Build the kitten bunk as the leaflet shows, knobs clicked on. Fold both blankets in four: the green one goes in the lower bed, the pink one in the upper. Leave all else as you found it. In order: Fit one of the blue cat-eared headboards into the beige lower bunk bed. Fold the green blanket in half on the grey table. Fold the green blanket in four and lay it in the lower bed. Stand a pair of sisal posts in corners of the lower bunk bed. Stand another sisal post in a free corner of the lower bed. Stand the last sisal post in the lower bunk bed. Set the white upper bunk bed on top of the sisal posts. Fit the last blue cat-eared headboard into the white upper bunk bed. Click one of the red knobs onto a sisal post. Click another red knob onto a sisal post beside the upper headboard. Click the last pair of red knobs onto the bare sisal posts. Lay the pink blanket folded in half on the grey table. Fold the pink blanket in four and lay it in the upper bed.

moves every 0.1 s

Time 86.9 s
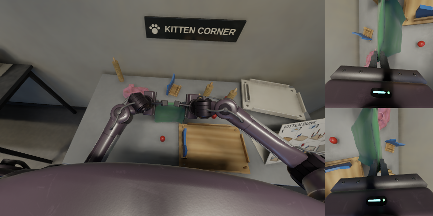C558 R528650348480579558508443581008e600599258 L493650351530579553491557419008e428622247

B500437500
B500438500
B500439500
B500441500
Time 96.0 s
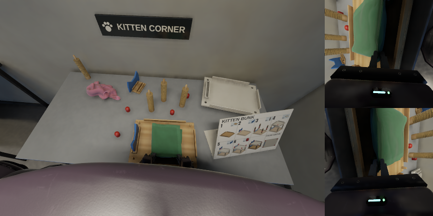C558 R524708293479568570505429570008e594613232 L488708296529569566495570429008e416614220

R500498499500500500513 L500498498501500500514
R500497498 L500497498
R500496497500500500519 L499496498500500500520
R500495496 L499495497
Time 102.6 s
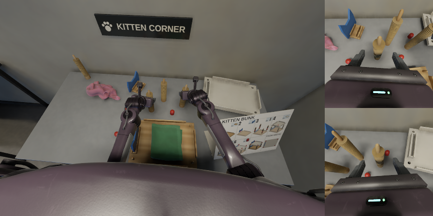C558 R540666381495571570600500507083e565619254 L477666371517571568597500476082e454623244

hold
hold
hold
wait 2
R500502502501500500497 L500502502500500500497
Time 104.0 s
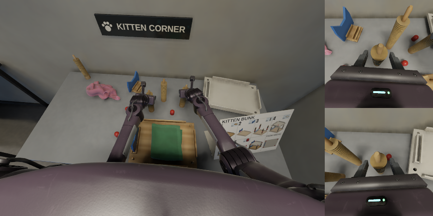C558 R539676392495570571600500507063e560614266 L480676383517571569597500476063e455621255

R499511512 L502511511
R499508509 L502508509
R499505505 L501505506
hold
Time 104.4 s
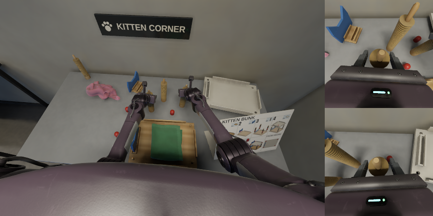C558 R539680396495570571600500507063e558611272 L481680386517571569597500476063e455620261

R500498499
R500498498 L500499498
hold
R500499499500500500460 L500499499500500500460
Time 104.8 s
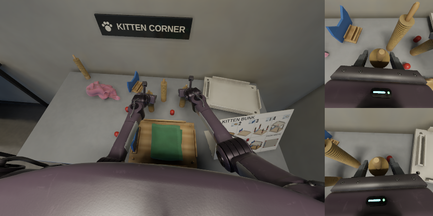C558 R539680397495570571600500507063e558610273 L481680387517570569597500476063e455620261

R500499499500500500460 L500499499500500500460
R500499499500500500460 L500499499500500500460
hold
L500499499500500500460
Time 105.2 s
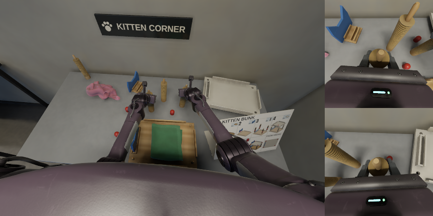C558 R539680397495570571600500507043e557610273 L481680386517571569597500476043e455620261

R500498498500500500460 L500499499500500500460
R500499498500500500490 L500499499500500500490
R500498498500500500490 L500499499500500500490
R500498498500500500490 L500499499500500500490
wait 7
L500499498
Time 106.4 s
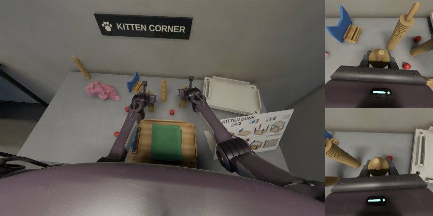C558 R539680396495571571600500507043e558610273 L481680386517571569597500476043e455620261

hold
hold
hold
R500495498 L500497498
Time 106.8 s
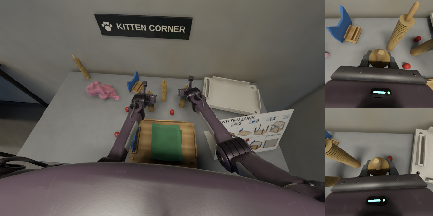C558 R539679396495570571600500507043e558610273 L481680386517571569597500476043e455620261

R500492498 L500494498
R500488498 L500489499
R500483499 L500486499
R501479498 L500482499
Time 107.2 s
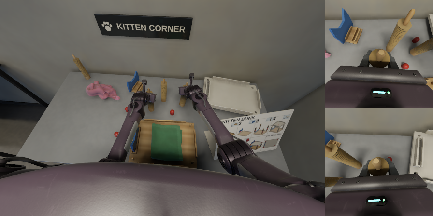C558 R539674396495570571600500507043e559611271 L481675386517571568597500476043e455620260

R501477497500499500500 L499480498500501499500
R501477495 L499479498
R501479493e507501496 L498480497
R502485487e509503492 L497483494
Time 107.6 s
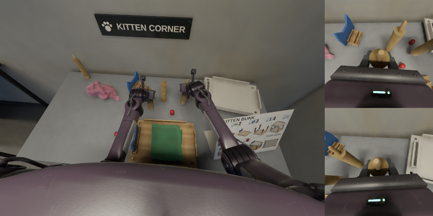C558 R539665394495571571600500508043e562613268 L480667385518571568597499475043e455621258

R504490483500499500500e508506487 L495486491501501500500
R505495478500498500500 L493490488501502500500
R505497475 L491494485500502500500
R505498474501498500500 L489496483500503500500
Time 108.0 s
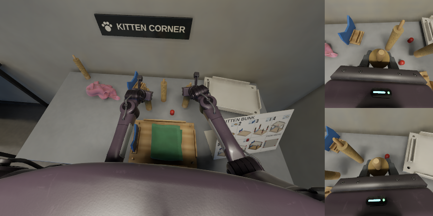C558 R541663385493571570600500510043e565617259 L477664380520571568596499472043e454622253

R506498474 L488498482500503500500
R506498474500498500500 L489499481500502500500
R505499475 L489499481500502500500
R505499475500499500500 L489498481500503500500e502500487
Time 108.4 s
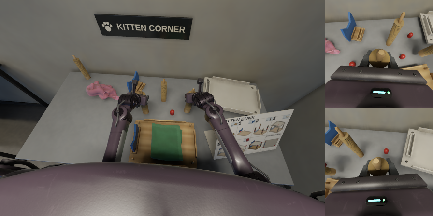C558 R544663374491571570599500512043e569620248 L472663373522571567595500469043e453623246

R505498474500498500500 L489498482500503500500
R505498474 L489499482500503500500
R505499474500498500500 L488499481
R505500475 L488500481501502500500
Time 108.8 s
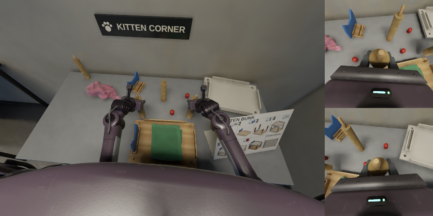C558 R546663363489571570599500515043e573621237 L467663365525571566594500465043e453623239

R505501476501499500500 L489501483
R504503478 L490503484500501500500
R504504480 L492504486
R504504483 L493504488
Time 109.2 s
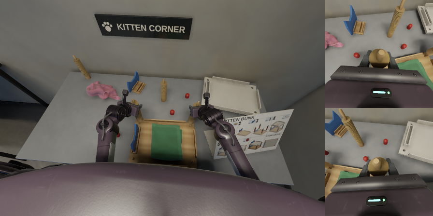C558 R548665354489570570599500516043e576620228 L462665359526571566593500464043e453622234

R503504486 L494504490
R501502490 L495502493
R500501494 L497501495
R500500496 L498500497
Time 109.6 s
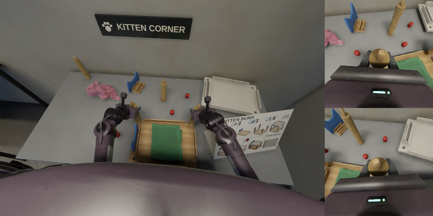C558 R548666350489570570599500516043e577620224 L461667356526570566593500464043e452622231

hold
R500499499
hold
hold
hold
R499499499
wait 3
R500500499 L500500499
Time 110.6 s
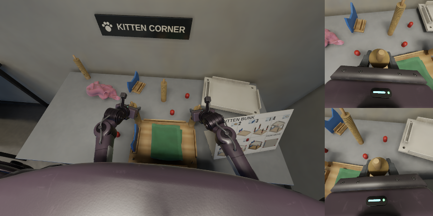C558 R548666350489570570599500516043e577620224 L461667356526571566593500464043e452622231

R500502498 L500501499
R499504498 L500503499
R499504499 L499504499
R500504499 L499504499
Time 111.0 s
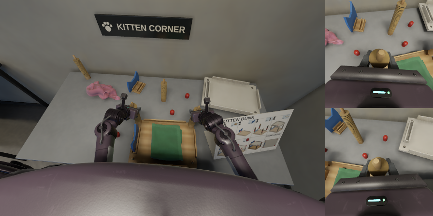C558 R548668350489570570599500516043e577620224 L461668356526571566593500464043e452622231

R500504499 L500504498
R500504498499500500500 L500504498
R500504499 L500504498
R500504499 L500502499
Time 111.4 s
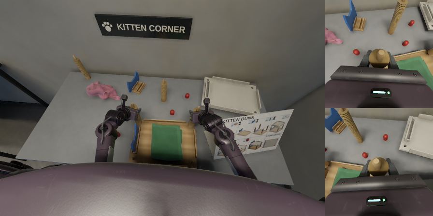C558 R548671350488571570599501516043e576620225 L461671356526571566593500464043e452622231

R500502498 L500501499
hold
hold
hold
hold
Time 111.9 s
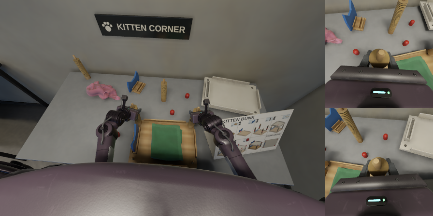C558 R548671350488570570599500516043e576620225 L461671356526571566593500464043e451622231

R500500499 L500500499
R500502499 L500502499
R500504499 L500504499
R500505498 L500505499
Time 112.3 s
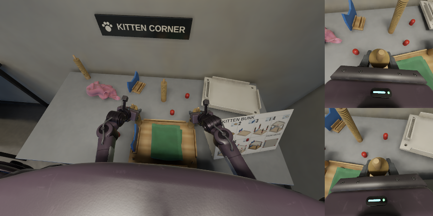C558 R548673350488570570599500516043e576620225 L461673356526571566593500464043e451622231

R500505498 L499505498
R500505498 L499504498
R500505499 L500505499
R500505499 L500505499
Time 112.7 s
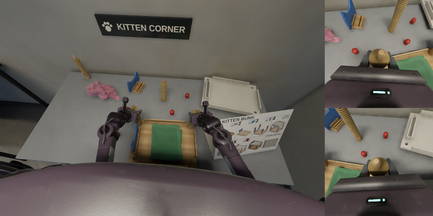C558 R548676350488570570599500516043e576620225 L461676356526570566593500464043e451622231

R500505498 L500505499
R500507498 L500506498
R500509499 L499508499
R501510499 L499509499
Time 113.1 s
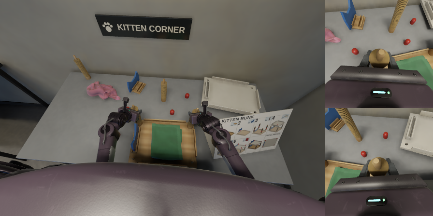C558 R548676352489570570599500516043e576620228 L461676358526570567593500464043e451622234

hold
hold
R501508498 L499507499
R501505498 L499504499
R500503498 L499502499
